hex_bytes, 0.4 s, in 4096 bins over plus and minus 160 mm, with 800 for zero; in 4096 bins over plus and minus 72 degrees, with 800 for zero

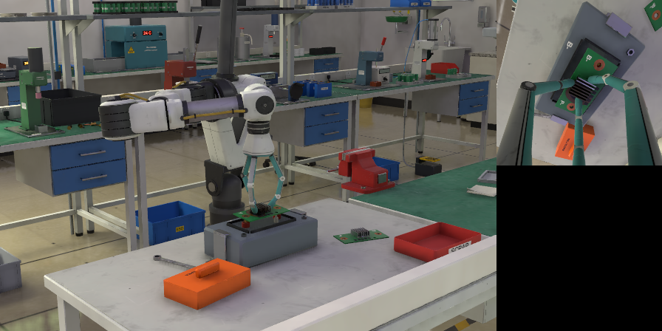R 24 547 1806, 0 100 0, 64 0 -77, 35, tips 0 -17 198, 24 13 199, -25 13 199. Base. Camera 671, 0 23 97, 100 1 0

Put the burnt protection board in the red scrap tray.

AB6A7E784800800800E2E8008247F97C17DB7DF83F7E67ED800800800
